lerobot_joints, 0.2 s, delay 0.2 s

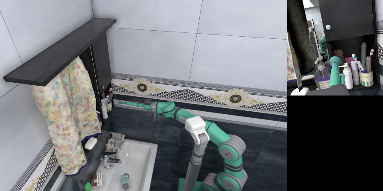R joints -59 -22 29 85 86 36 -105, 254 629 551, 0 100 0, 100 0 0, 40. Torso joints 404. Camera -609 286 1295, 78 17 -60, 21 -98 0
{"j1.pos": -58.8, "j2.pos": -21.6, "j3.pos": 29.2, "j4.pos": 85.4, "j5.pos": 85.9, "j6.pos": 36.4, "j7.pos": -105.3, "grip.pos": 100, "t1.pos": 404.1}

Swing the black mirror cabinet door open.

{"j1.pos": -58.8, "j2.pos": -22.0, "j3.pos": 29.9, "j4.pos": 85.8, "j5.pos": 87.0, "j6.pos": 36.5, "j7.pos": -106.7, "grip.pos": 100, "t1.pos": 450.6}
